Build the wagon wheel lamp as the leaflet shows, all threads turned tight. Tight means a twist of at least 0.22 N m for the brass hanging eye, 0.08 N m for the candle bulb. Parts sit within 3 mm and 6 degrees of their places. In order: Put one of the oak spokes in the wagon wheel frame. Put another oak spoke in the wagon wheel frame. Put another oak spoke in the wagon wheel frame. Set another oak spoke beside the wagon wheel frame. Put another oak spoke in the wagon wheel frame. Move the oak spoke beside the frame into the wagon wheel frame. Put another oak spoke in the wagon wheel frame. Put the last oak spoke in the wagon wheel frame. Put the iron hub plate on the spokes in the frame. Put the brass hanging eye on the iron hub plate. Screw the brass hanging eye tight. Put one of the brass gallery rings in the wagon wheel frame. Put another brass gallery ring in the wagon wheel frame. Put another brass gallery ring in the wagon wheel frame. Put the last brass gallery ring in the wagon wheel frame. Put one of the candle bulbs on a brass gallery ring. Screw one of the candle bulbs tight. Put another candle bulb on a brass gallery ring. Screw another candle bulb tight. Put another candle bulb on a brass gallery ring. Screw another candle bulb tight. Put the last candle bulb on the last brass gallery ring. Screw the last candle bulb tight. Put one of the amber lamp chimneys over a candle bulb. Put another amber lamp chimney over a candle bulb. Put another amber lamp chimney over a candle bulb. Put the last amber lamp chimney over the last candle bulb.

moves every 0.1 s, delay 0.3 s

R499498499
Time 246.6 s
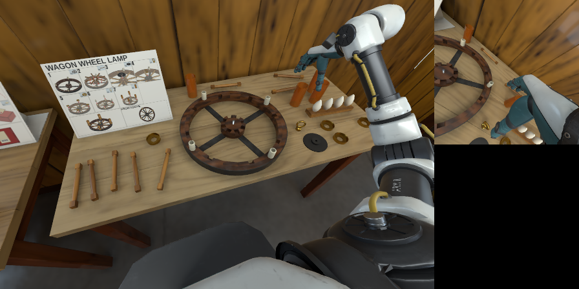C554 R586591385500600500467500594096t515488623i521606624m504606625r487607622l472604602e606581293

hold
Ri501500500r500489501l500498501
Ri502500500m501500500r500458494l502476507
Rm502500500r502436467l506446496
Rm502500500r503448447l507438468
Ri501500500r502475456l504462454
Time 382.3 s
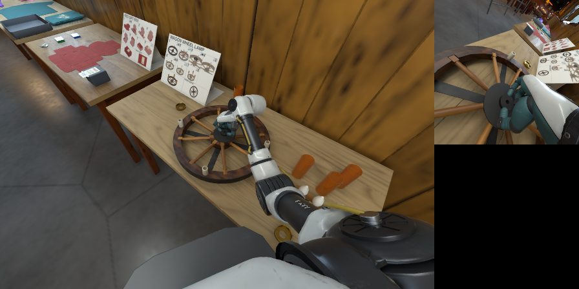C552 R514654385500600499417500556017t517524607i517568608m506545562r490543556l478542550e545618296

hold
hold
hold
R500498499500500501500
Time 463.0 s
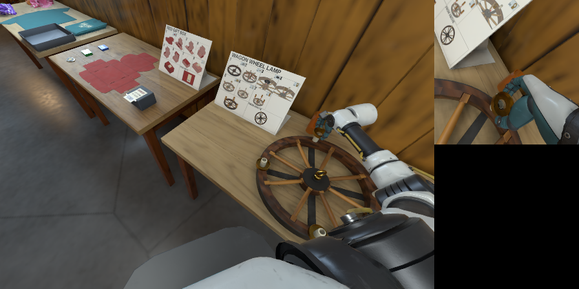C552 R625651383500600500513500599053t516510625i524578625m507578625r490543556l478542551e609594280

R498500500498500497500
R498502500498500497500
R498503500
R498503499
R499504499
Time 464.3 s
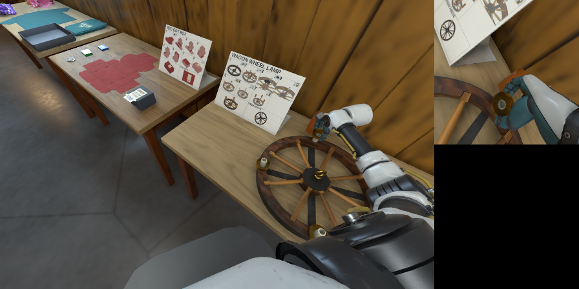C552 R624653384503600498513502599053t516510625i524578625m506578625r490543556l478542551e606597281

R500494499
R499491499
hold
R499496498
hold
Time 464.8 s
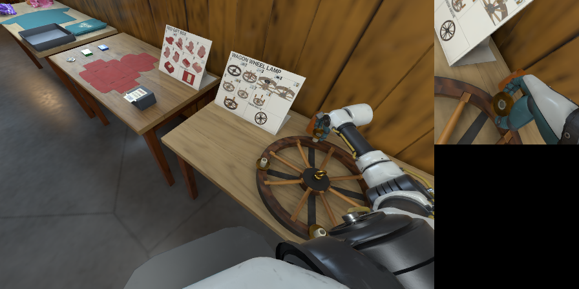C552 R625653384503600498513502599053t516510624i524578625m506578625r490543556l478542551e606597281

hold
hold
R499499499500500502500
R501500499500500505500
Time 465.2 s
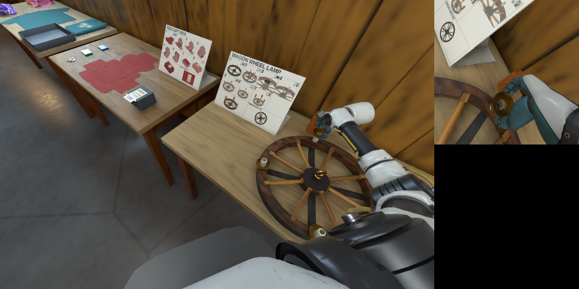C552 R625651384503600498513502599053t516510624i524578625m506578625r490543556l478542551e607596281

R501501499500500505500
R501502499500500503500
R499504499
R499504499
R498504499
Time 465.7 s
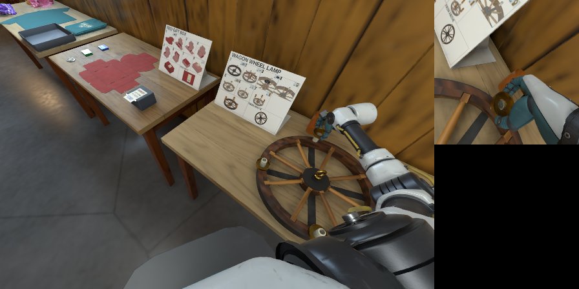C552 R625652384498600498513503599053t516510624i524578625m506578625r490543556l478542551e607595282

R499496499
hold
hold
hold
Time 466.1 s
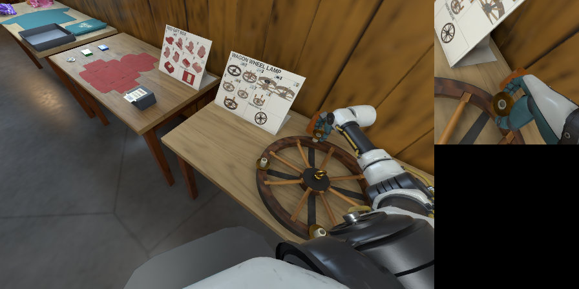C552 R625655384497600498513503599053t515510624i524578625m506578625r490543556l478542551e606596282

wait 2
R499494499
R499491499
R499491499
hold
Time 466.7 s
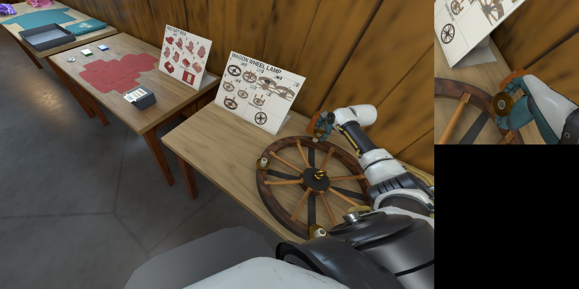C552 R625654384497600498513503599053t515510624i524578625m506578625r490543556l478542551e606596282

R499497498
hold
hold
R498499499
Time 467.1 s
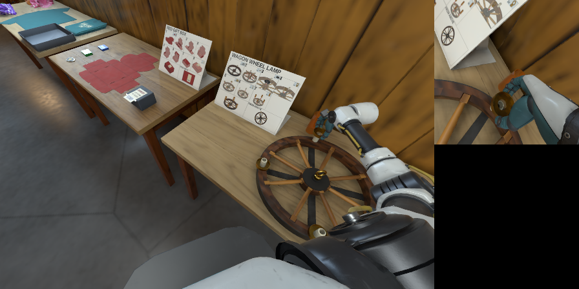C552 R625652384497600498513503599053t515510624i524578625m506578625r490543556l478542551e607594282

R497500499
R497501498
R498502498
R499504498
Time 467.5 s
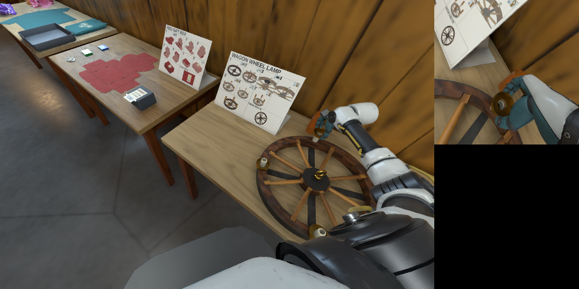C552 R625652384497600498513503599053t515510624i524578625m506578625r490543556l478542551e607595282

R499505499
R499498499
hold
hold
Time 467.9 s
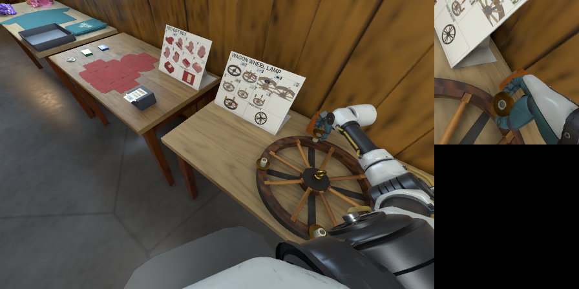C552 R625653384497600498513502599053t515510624i524578625m506577625r490543556l478542551e606596282

hold
hold
hold
hold
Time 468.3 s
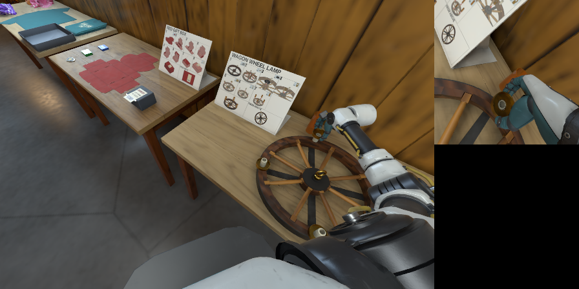C552 R625653384497600498513503599053t515510624i524578625m506577625r490543556l478542551e606595282

R499495499
R499492499
hold
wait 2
R499497499500500499500
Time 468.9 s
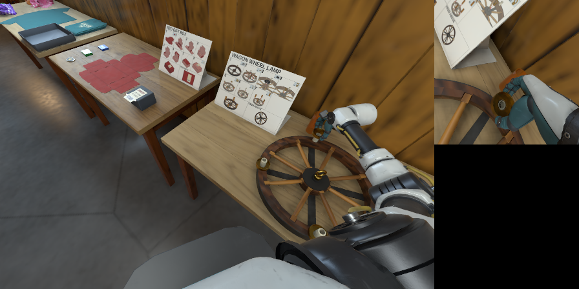C552 R625652384497600498513503599053t515510624i524578625m506578625r490543556l478542551e607595281

R499498499
R499499499499500499500
R499502499499500499500
R499503499
R499504499
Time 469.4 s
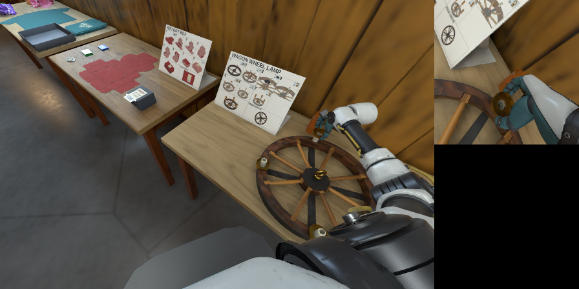C552 R625652384498600498513503599053t515510624i524578625m506578625r490543556l478542551e607595282

R499504499
R499504499
R499504499
R499504498
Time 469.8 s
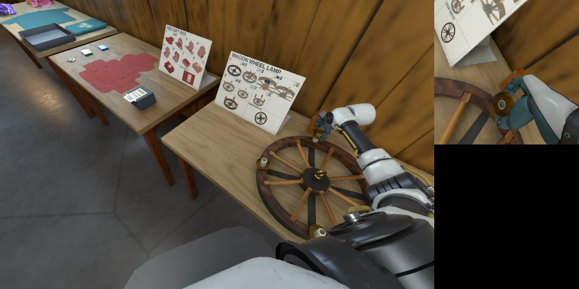C552 R625654384499600497513504599053t515510624i524578625m506578625r490543556l478542551e606596282

R498504498
R499504499
R499504499
R499504499
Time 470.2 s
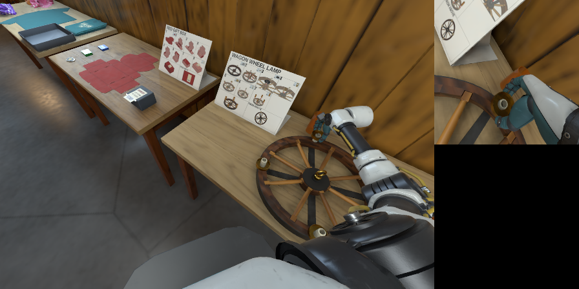C552 R625656384499600497513503599053t515510624i524578625m506578625r490543556l478542551e604598283

R499504499
R499504499
R499504499
R499504498
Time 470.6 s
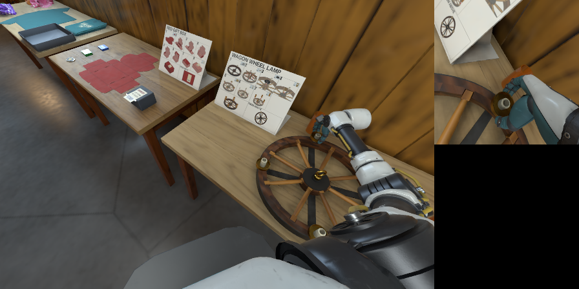C552 R625659384499600497513503599053t515510624i524578625m506578625r490543556l478542551e602599284

R499503499
R499503499
R499503499
hold
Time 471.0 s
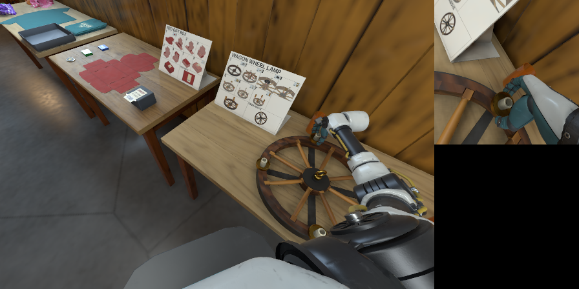C552 R625662384499600497513503599053t515510624i524578625m506578625r490543556l478542551e601600284

hold
hold
Rt500509500i499496500m500496499
Rt500501500i500499500m500499500
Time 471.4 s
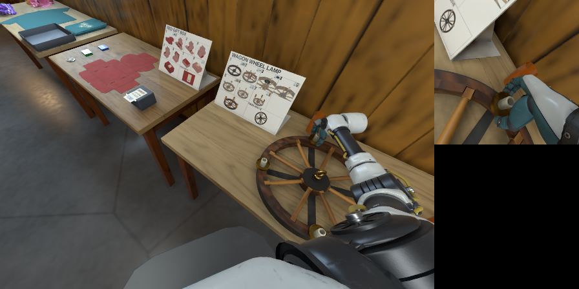C552 R625663384499600497513503599053t515510624i524578625m506578625r490543556l478542551e600601285

Rt500498500i500502500m500502500
Rt500496500i500504500m500504500
Rt500492500i500511500m500512500r500499502l500499501
R499497499t500492500i500511500m500512500r500498504l500498504
Rt500497500m500508500r500497505l501497504
Rt500501500r500499506l501499505
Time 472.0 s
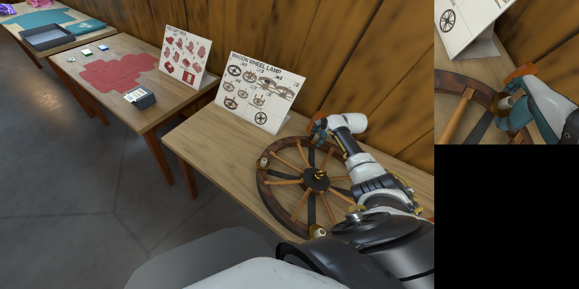C552 R625663384499600497513503599059t515506624i524581625m507581625r490543556l478542551e600601285

hold
R499496499i499500500r500500504l500500503
R499491499
R499482498r500500502l500500502
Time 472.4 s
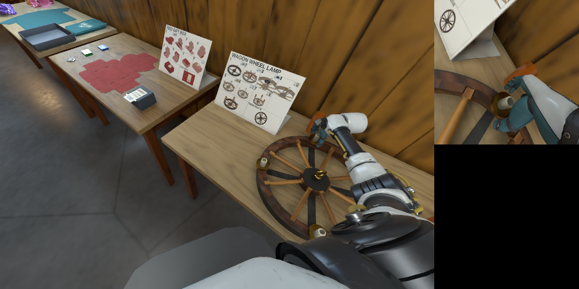C552 R625663384499600497513503599074t515502624i524591625m507591625r490541563l478540556e600601285

R499470497
R500459496r500500501l501500501
R501453496501500500500
R502453495
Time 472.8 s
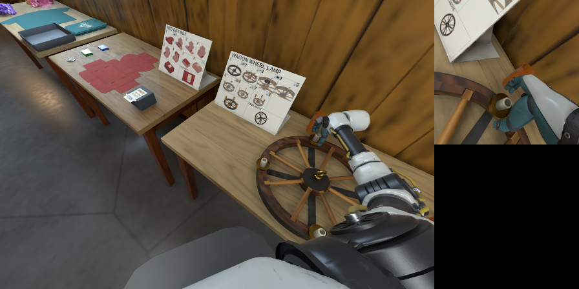C552 R625659384499600497513503599073t515502624i523591625m507591625r490540565l478539559e602600284

R502458495
R501466496
R499477497
R499488498
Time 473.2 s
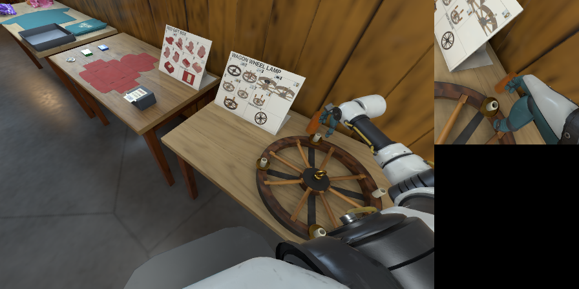C552 R626642383499600498513502599073t515502624i523591625m507591625r490540566l479539559e612588280

hold
hold
hold
hold
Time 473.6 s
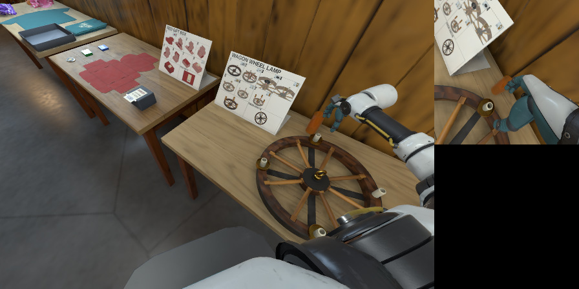C552 R626634382499600498513503599073t515502624i523591625m507591625r490540566l479539559e617577278

B500500498
B501500493
B501499484
B502498474
B502498465
B503498457
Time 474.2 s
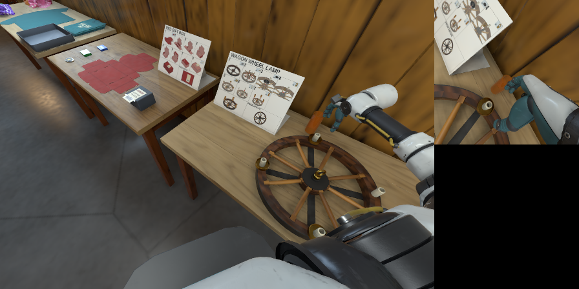C552 R626634382499600498513503599073t515502624i523591625m507591625r490540566l479539559e618577277

B504498450
R498497498 B504497444
B504497437
B505497431
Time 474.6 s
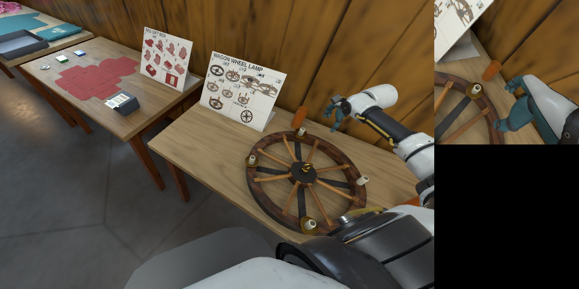C552 R626635382499600498513503599073t515502624i523591625m507591625r490540566l479539559e618577276

B505496428
B505496425
B505496422
B506496419
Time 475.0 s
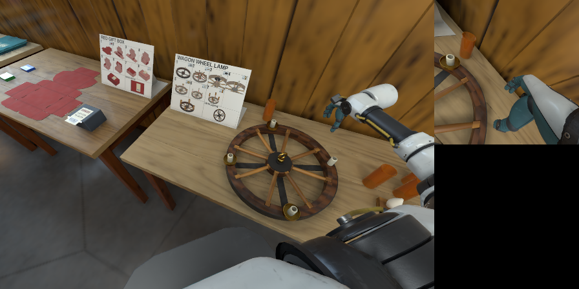C552 R626634382499600498513503599073t515502624i523591625m507591625r490540566l479539559e619577275

B506496420
B505496421
B505496424
B505496426
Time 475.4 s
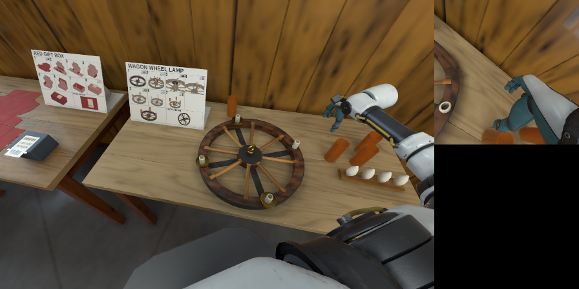C552 R626634382499600498513503599073t515502624i523591625m507591625r490540566l479539559e617577278

B505496429
B505497435
B504497440
B503497448
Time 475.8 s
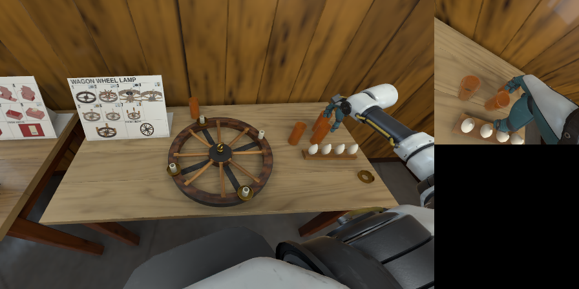C552 R626634382499600498513503599073t515502624i523591625m507591625r490540566l479539559e617577278

B503498454
B503498463
B502499471
B501499480
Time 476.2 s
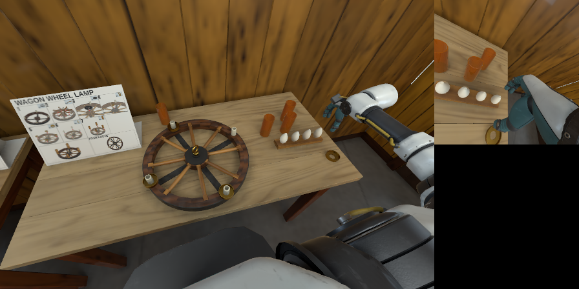C552 R626634382499600498513503599073t515502624i523591625m507591625r490540566l479539559e618577276

B501499489
hold
hold
hold
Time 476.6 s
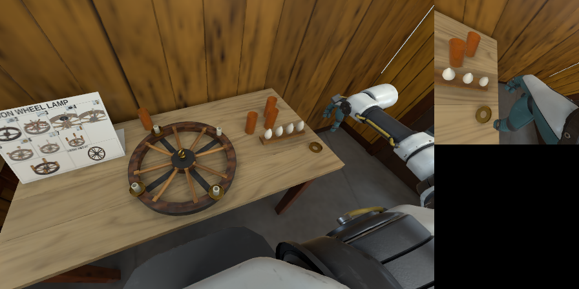C552 R626634382499600498513502599073t515502624i523591625m507591625r490540566l479539559e618577278

hold
hold
R499511498
R498524497
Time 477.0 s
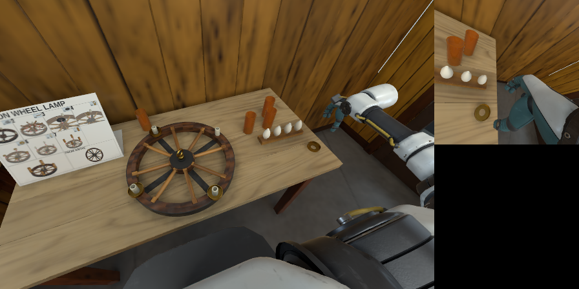C552 R626634382499600498513503599073t515502624i523591625m507591625r490540566l479539559e618577278

R497538497501499500500
R498544497
R498546496502499499500
R498542497502499499500
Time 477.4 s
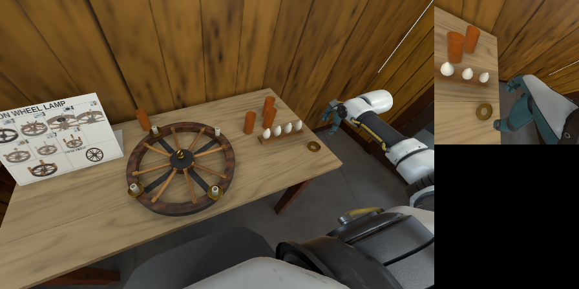C552 R626643382499600498513502599073t515502624i523591625m507591625r490540566l479539559e614585278

R498534497501499499500
R498526498
R498514498
hold
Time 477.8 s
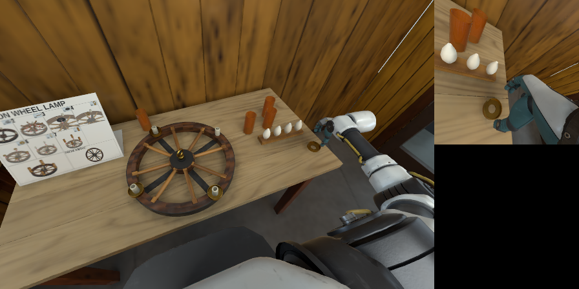C552 R626659381499600500511501599073t515502624i523591625m507591625r490540566l479539559e608596278

hold
hold
hold
hold
R500508499
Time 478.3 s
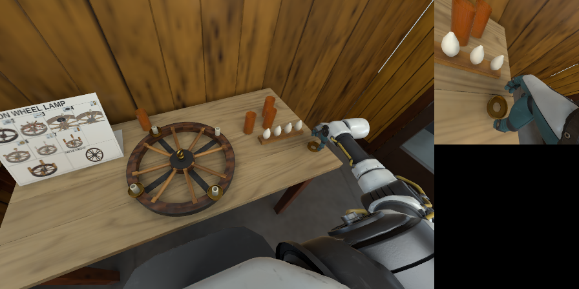C552 R625665381500600500511500599073t515502624i523591625m507591625r490540566l479539559e604600280

R501518499
R500522499
R499517500
R499509499
hold
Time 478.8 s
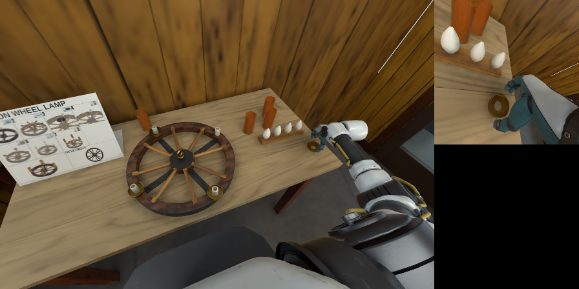C552 R626670381500600499511501599073t515502624i523591625m507591625r490540566l479539559e600603282

hold
Rt500505500i500494500m500495500
hold
Rt500505500i500494500
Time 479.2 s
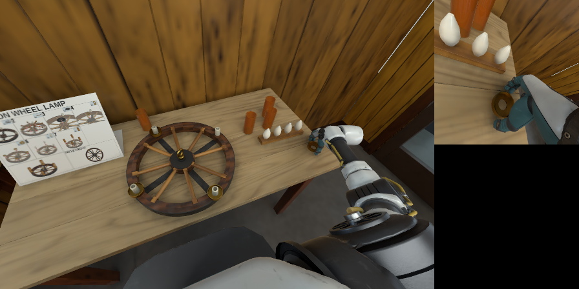C552 R626674381500600500511500599073t515502624i523591625m507590625r490540566l479539559e599604283

Rt500505500i500495500m500495500
Ri500495500m500495500
Rt500504500i500495500m500495500
Rt500504500i500495500m500495500
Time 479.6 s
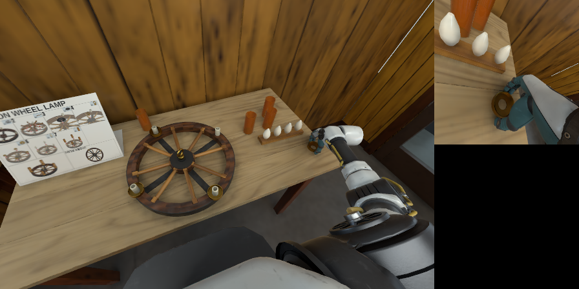C552 R626674381500600500511500599064t515507624i523585625m507587625r490540566l479539559e599604283

Rt500499500i501500500m500495500
Rm500495500
Rt500503500i500499500m500499500
Rt500511500i499495500m500498500r500500498l500500499
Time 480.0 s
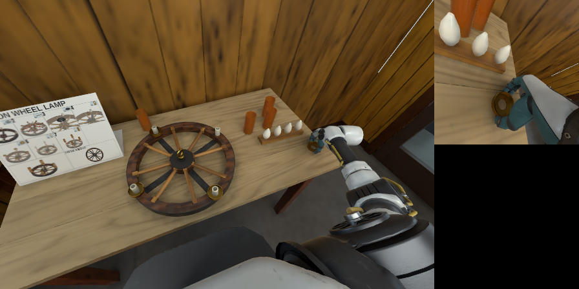C552 R626674381500600500511500599056t515509624i524581625m507581625r490540566l479539559e599604283

Rt500517498i499493499m500496499r500500497l500500497
R498496499i499493499m500495499l501500497
R499484499t501516498i499492499m500493499r500500497
R499469500m499492499r500500497l501501498
R500454499l500500498
R496446498r500500497l500500498
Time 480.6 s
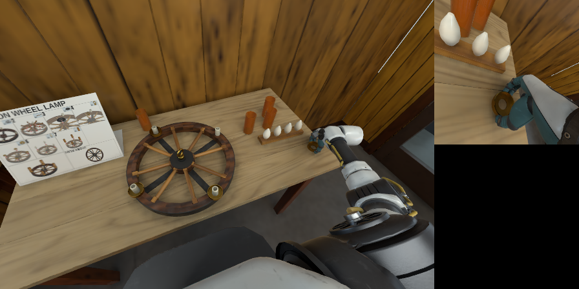C552 R626674380500600500511500599053t515512624i524580625m507581625r490540563l479539557e599604283

R485447496l500500498
R471455494
R457470491r500501497l500501498
R447483490
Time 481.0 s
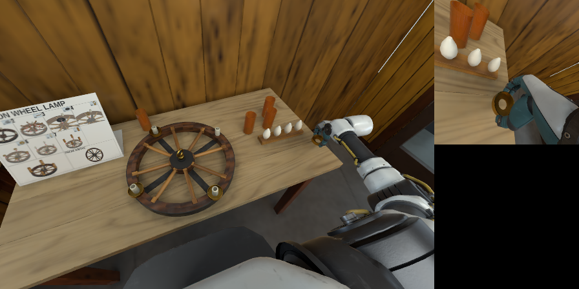C552 R626658380500600500511500599053t515512624i524580625m506581625r490540560l479540555e608596278

R442493489
R443497490
R443498491i500491499r500501499l500501499
R442499492
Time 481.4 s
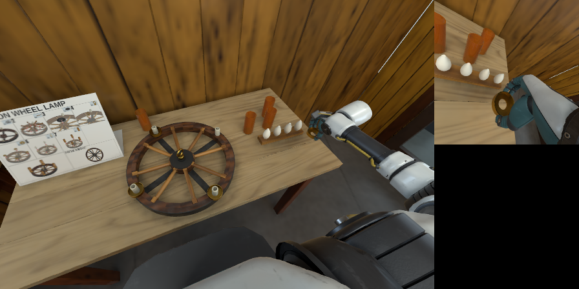C552 R608645377500600500511500599053t515512624i524580625m506580625r490541557l478541552e615588273

R441499494
R441499497t500515498m501493498r499502499
R442498501
R442498504
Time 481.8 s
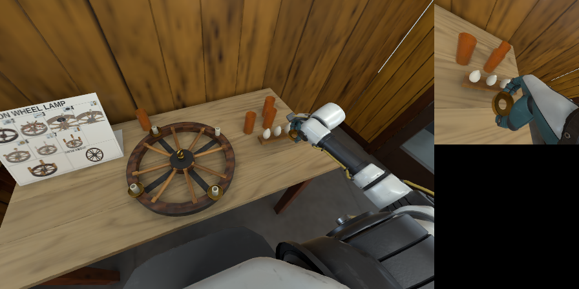C552 R585645374500600500511500599053t515512624i524580625m506580625r490542556l478542551e603606272

R442499507
R442499509
R443499512
R444499515
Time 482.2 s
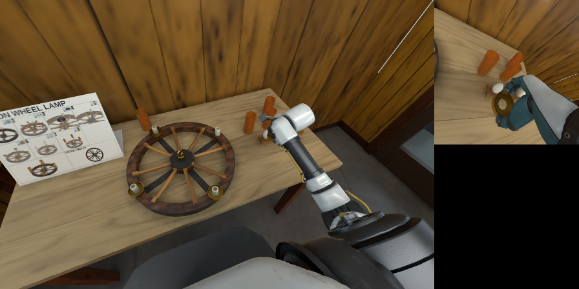C552 R562645375500600500511500599053t514512624i525580625m507580625r490543556l478542551e575623277

R445499518
R446498520
R446498521t502515499i498492500m500493499
R448499520
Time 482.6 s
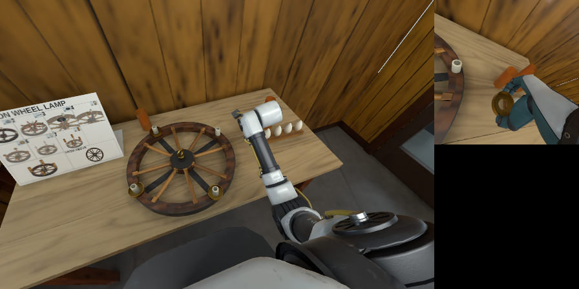C552 R540646380500600499511501599053t514512624i525580625m507580625r490543556l478542551e547626284

R450501519
R454504517
R466510512
R480514507
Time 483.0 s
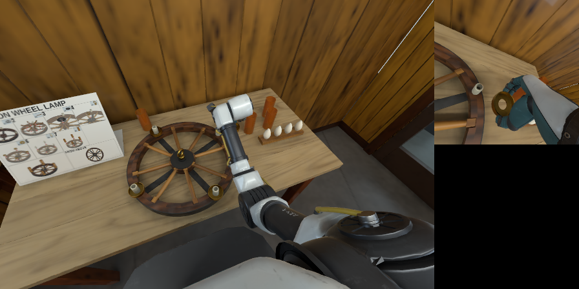C552 R520646389500600499511501599053t515512624i524580626m506580625r490543556l478542551e528620291

R491510502
hold
hold
hold
